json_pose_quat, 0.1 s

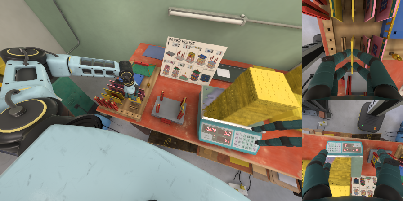R 302 -281 1196, 0 0 -100, -21 98 0, 112, tips 19 -66 131, 19 66 131, -19 66 131, -19 -66 131. L 384 286 926, 0 0 -100, 99 11 0, 0, tips 19 5 131, 19 -8 131, -19 -8 131, -19 6 130. Base. Head 25 60. Camera 113 29 1481, 45 21 -87, 43 -91 0
{"right": {"position": [0.302, -0.281, 1.196], "rotation": [0.001, 0.108, -0.994, 0.000], "gripper": 0.112, "thumb": [0.019, -0.066, 0.131], "index": [0.019, 0.066, 0.131], "middle": [-0.019, 0.066, 0.131], "ring": [-0.019, -0.066, 0.131]}, "left": {"position": [0.384, 0.286, 0.926], "rotation": [0.002, 0.666, 0.746, 0.001], "gripper": 0.000, "thumb": [0.019, 0.005, 0.131], "index": [0.019, -0.008, 0.131], "middle": [-0.019, -0.008, 0.131], "ring": [-0.019, 0.006, 0.130]}, "base": [0.000, 0.000, 0.000], "head": [0.439, 1.047]}

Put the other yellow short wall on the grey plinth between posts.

{"left": {"position": [0.386, 0.280, 0.978], "rotation": [0.001, 0.670, 0.743, 0.000], "thumb": [0.019, -0.016, 0.118], "index": [0.019, 0.022, 0.111], "middle": [-0.019, 0.022, 0.111], "ring": [-0.019, -0.021, 0.112]}}
